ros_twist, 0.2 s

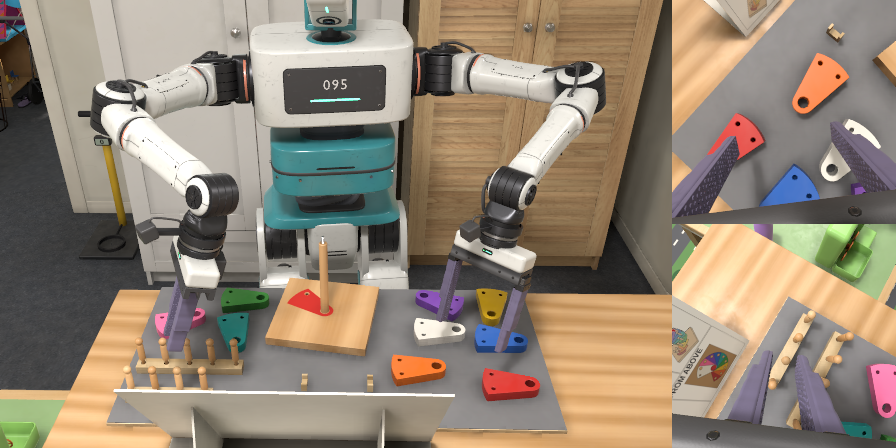R 586 -299 956, 8 -33 -94, -97 -26 1, 27. L 554 200 901, 19 -21 -96, -73 -68 1, 108. Base. Camera 1426 -102 1681, -84 7 -53, 9 100 -1

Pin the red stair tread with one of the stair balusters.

right_twist: {linear: {x: 0.000, y: 0.000, z: 0.000}, angular: {x: 0.00, y: 0.00, z: 0.00}}
right_gripper: {position: 0.027}
left_twist: {linear: {x: 0.137, y: 0.154, z: -0.099}, angular: {x: -0.09, y: -0.13, z: 1.69}}
left_gripper: {position: 0.108}
cmd_vel: {linear: {x: 0.000, y: 0.000}, angular: {z: 0.00}}
